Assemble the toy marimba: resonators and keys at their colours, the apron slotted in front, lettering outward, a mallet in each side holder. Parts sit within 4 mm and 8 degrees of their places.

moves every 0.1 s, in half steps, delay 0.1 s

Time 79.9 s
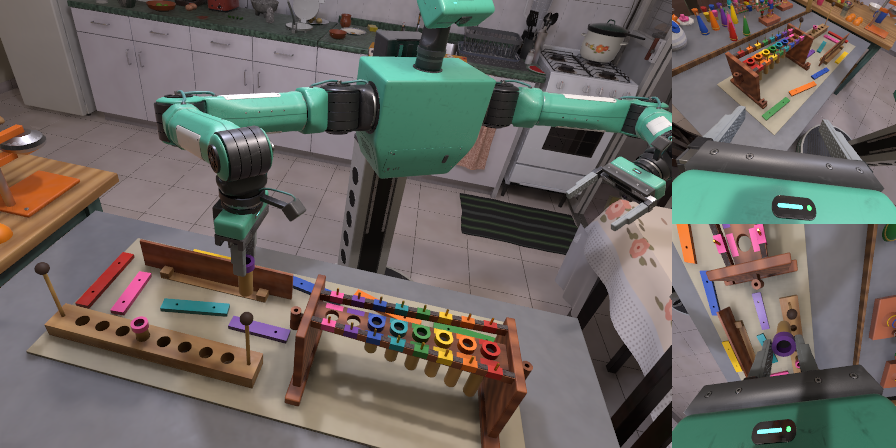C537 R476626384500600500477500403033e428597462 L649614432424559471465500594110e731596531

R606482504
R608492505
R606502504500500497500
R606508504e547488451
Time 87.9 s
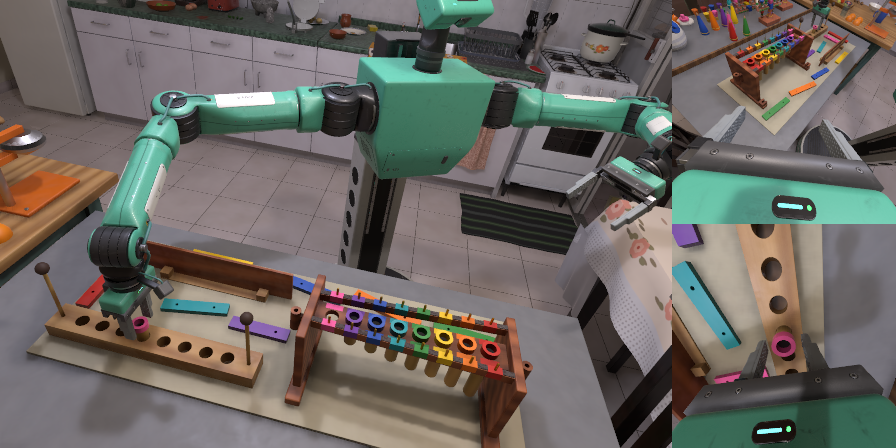C537 R415683392500600500478500403050e419605482 L649614432424559471465501594110e731595531

hold
R500496503
hold
R501494501
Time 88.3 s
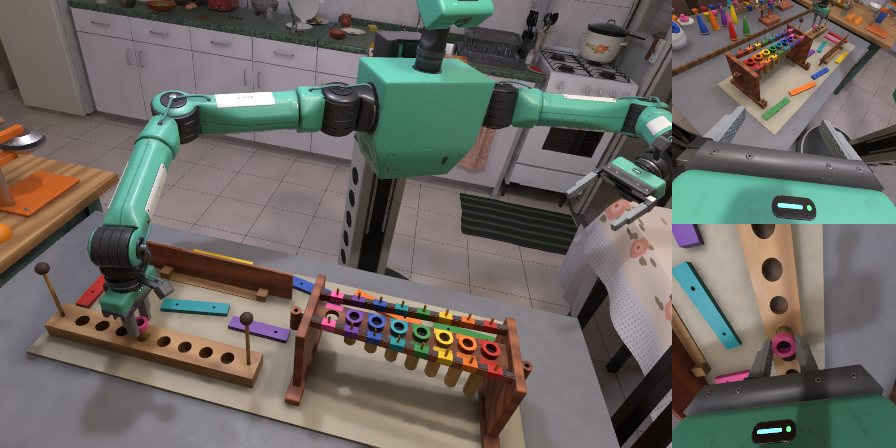C537 R415683392500600500478500403033e419605482 L649614432424559471465500594110e731595531

R501476501
R501450501500500500504
R503420503
R506398503
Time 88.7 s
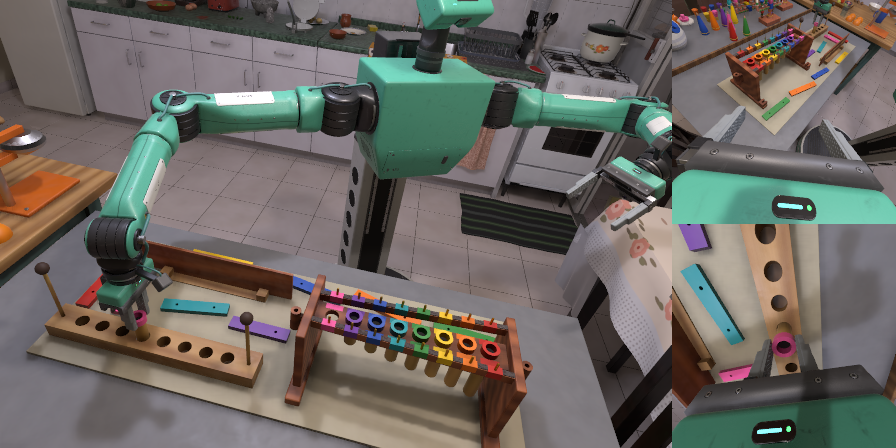C537 R415676392500600500478500403033e418604483 L649614432424559471465500594110e731595531

R517390502
R531392501
R549402499
R568412499500500500500
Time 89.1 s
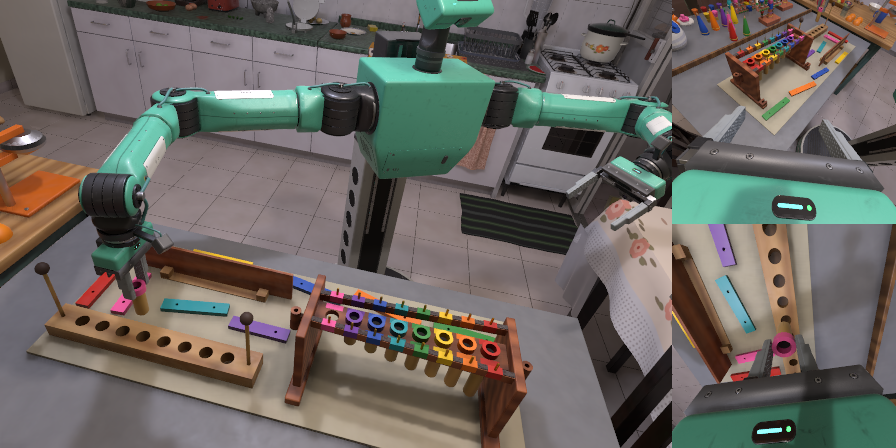C537 R420652392500600500478500403033e418603485 L649614432424559471465501594110e731595531

R582426498
R592438499
R600452499
R607466497
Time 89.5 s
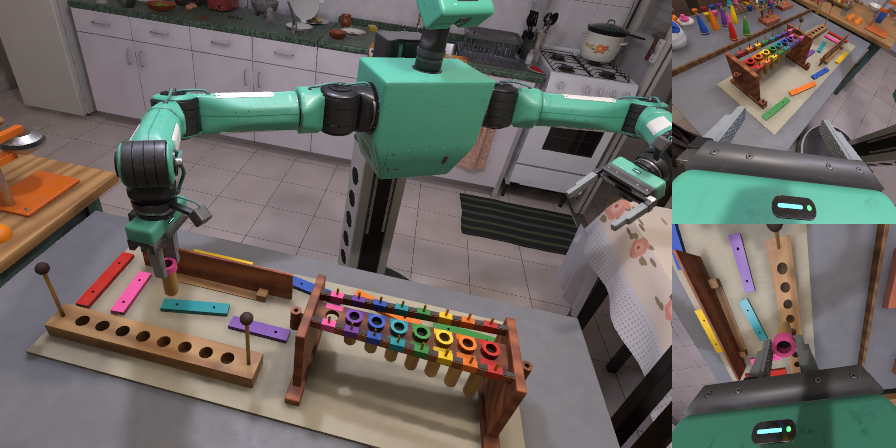C537 R439637391500600500478500403033e419602480 L649614432424559471465500594110e731595531

R610476497
R609482498e520492454 Le499500499
R609490498
R610494497
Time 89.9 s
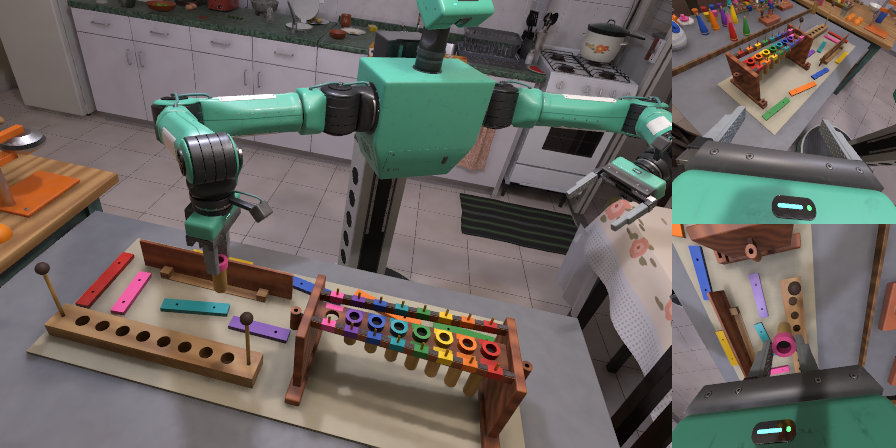C537 R460633390500600500478500403033e423602472 L649614432424559471465500594110e731595531

R612500498
R612504498
R610506497
R610508497e543494439 Le498500496
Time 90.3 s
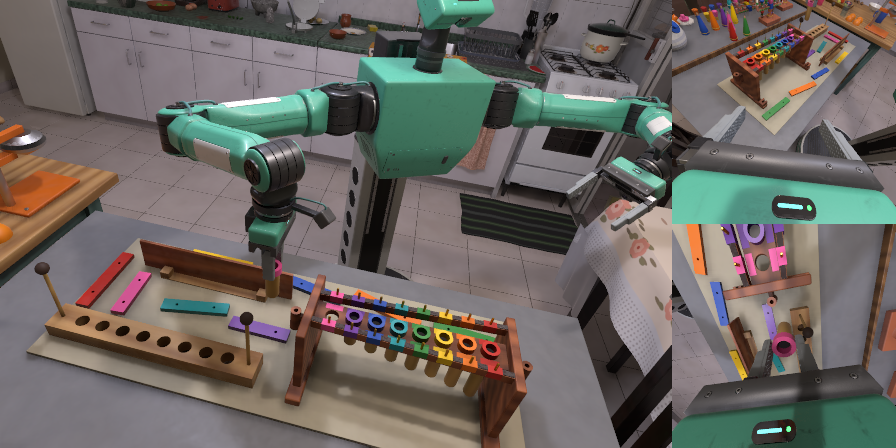C537 R488633389500600500478500403033e430601460 L649614432424559471465500594110e731595531

R607510497e549490439
R599510497
R575518500
R547526502
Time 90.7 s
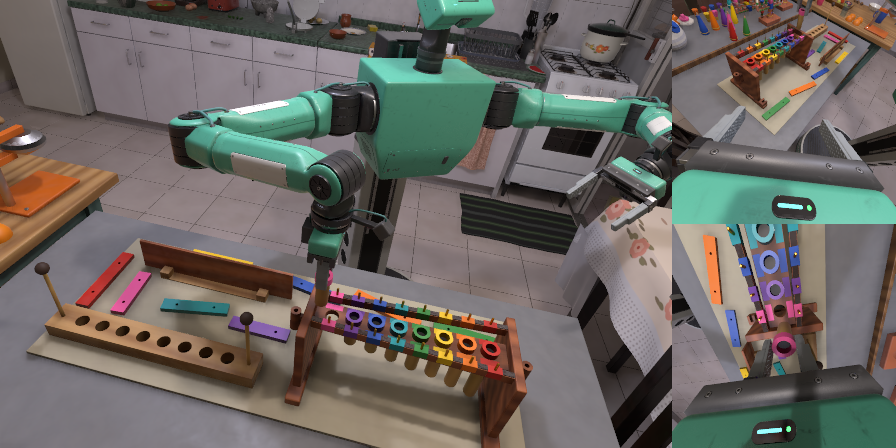C537 R511636387500600501478501402033e440600447 L649614432424559471465500594110e731595531

R520528502
R504528501
R499518501
hold
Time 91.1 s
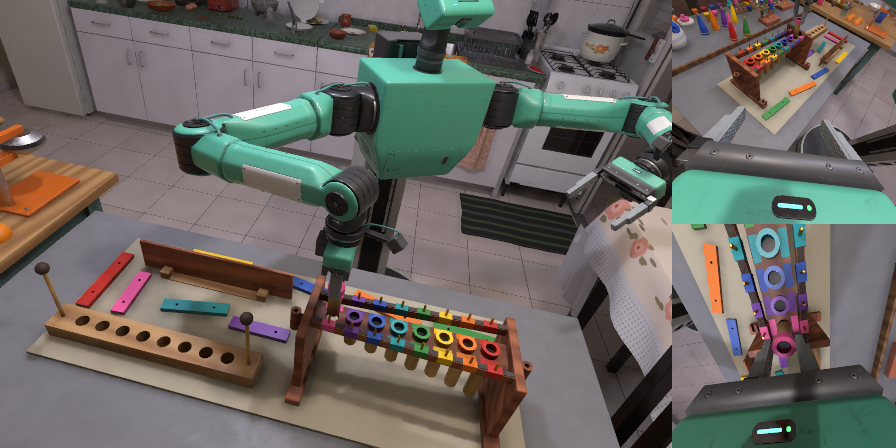C537 R515643387500600501478501403033e443602444 L649614432424559471465501594110e731595531

hold
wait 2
R497498503
hold
R497498503
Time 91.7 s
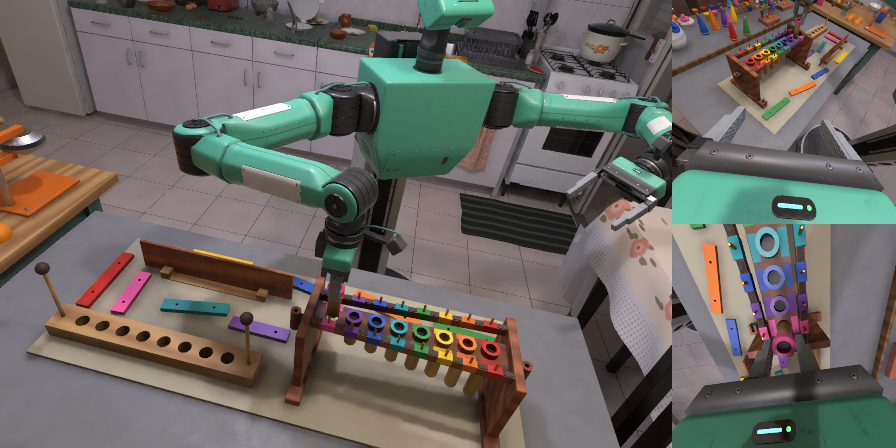C537 R515643387500600501478501403033e443602444 L649614432424559471465500594110e731595531

hold
hold
hold
R500504503
R501512501501500499500
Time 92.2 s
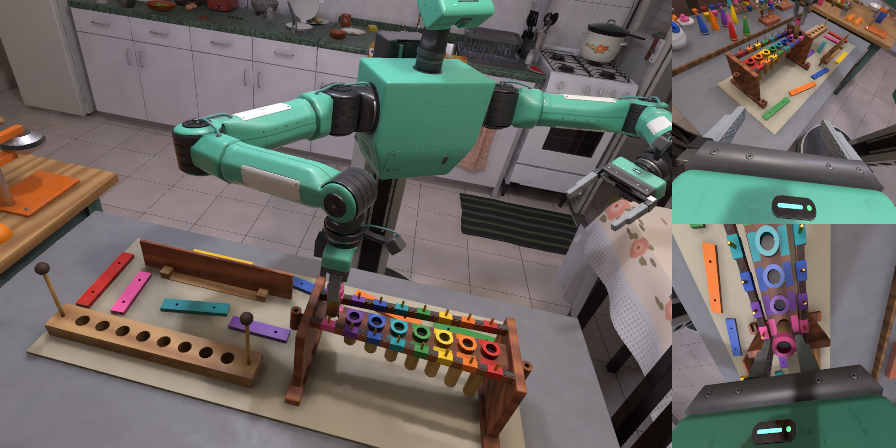C537 R514643387500600500478501403033e442602444 L649614432424559471465500594110e731595531

R501526501
R500540503
R500554503
R499558501
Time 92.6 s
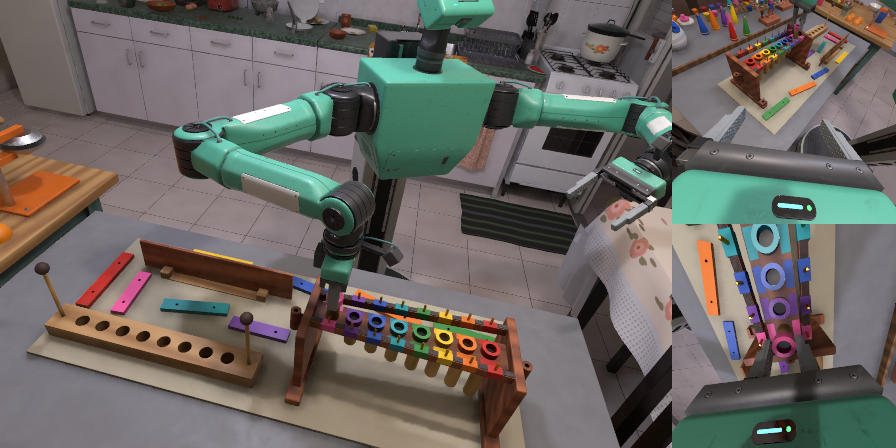C537 R515650387501600501478501403033e442604444 L649614432424559471465500594110e731595531

R499546501
R500528503
R500510503
hold
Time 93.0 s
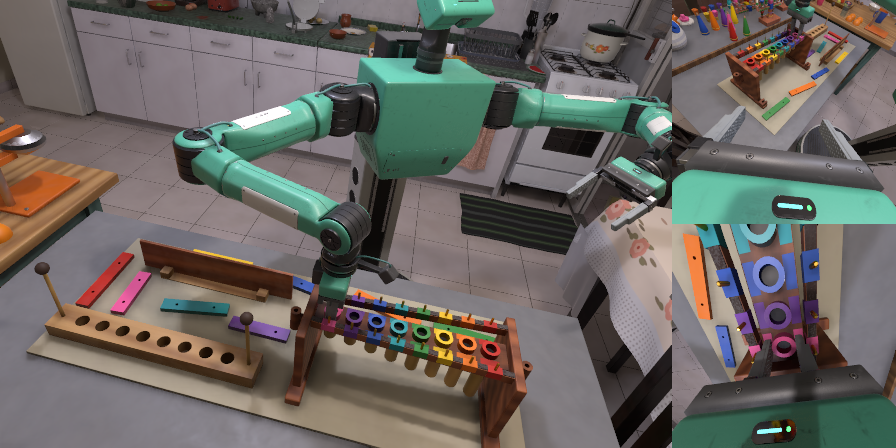C537 R515659387501600501478501403033e442607445 L649614432424559471465500594110e731595531

hold
R499498501499500499510
R499498501500500500505
R500498503500500500500
hold
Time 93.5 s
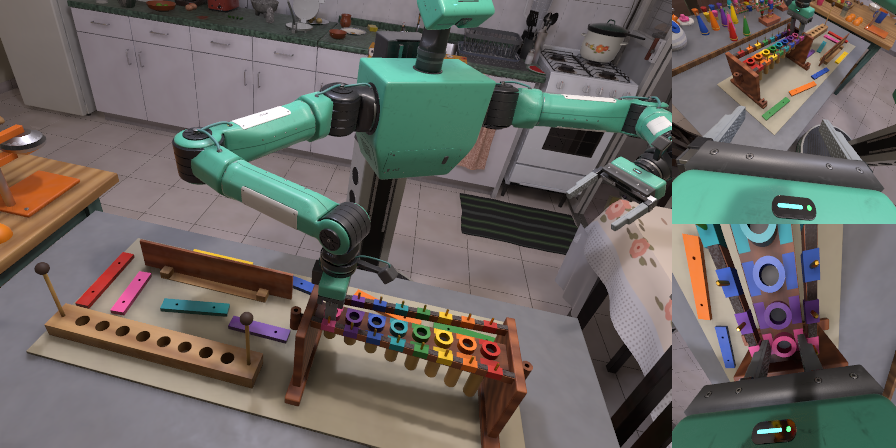C537 R514659387501600501478501403039e442607445 L649614432424559471465501594110e731595531

hold
hold
R499486501
R499466501
R500448503
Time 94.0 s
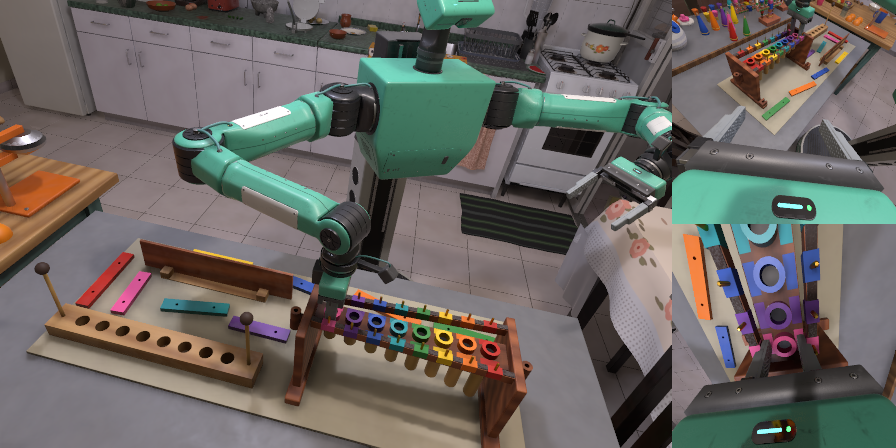C537 R515659387501600501478501403038e442607445 L649614432424559471465500594110e731595531

R500434503
R488444508500504500500
R464474516500510500500e479488521
R436500526500518500506e460496545
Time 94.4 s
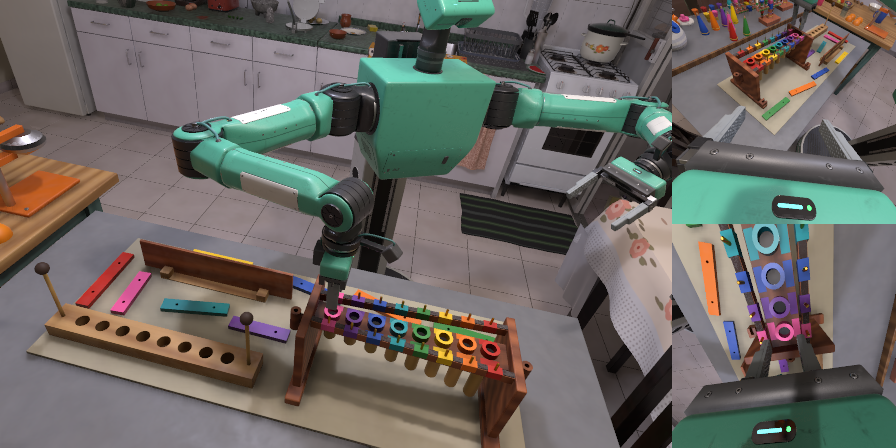C537 R514647388501600501477501403038e441604445 L649614432424559471465500594110e731595531

R414516533500524500500e447502562
R402524538500528500500e443504575
R397528540500530500500e446502581
R400530540500530500500
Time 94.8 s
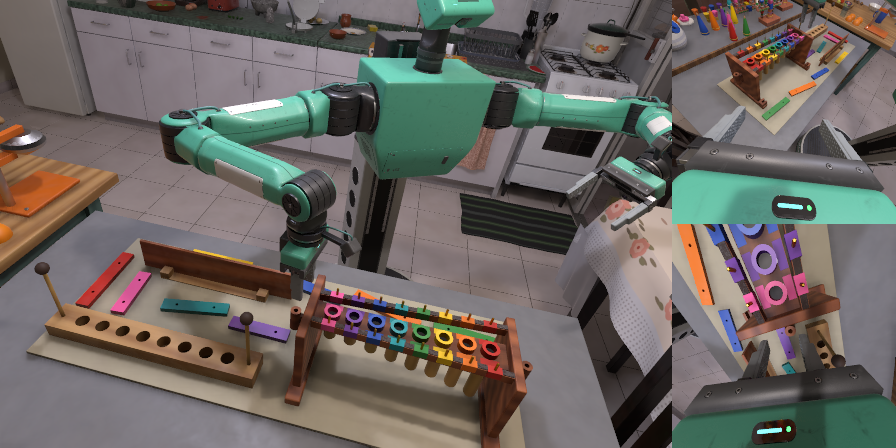C537 R496649394501600500460501408044e430604459 L649614432424559471465500594110e731595531

R402530538501530501500
R402530538501532501500
R403532539500532500500
R403532539499532501500
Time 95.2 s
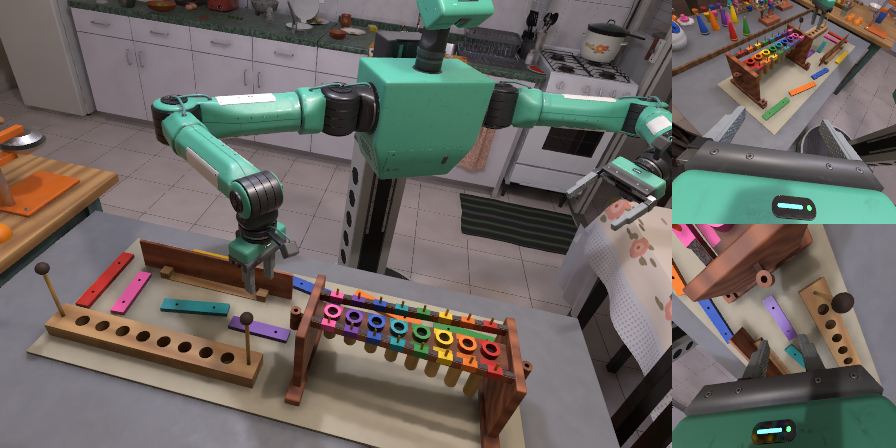C537 R474657402501600501439501420044e420604478 L649614432424559471465500594110e731595531

R402532538499532501500
R402532538500534500500
R404532538500534500500
R404532538500534500500e491494559
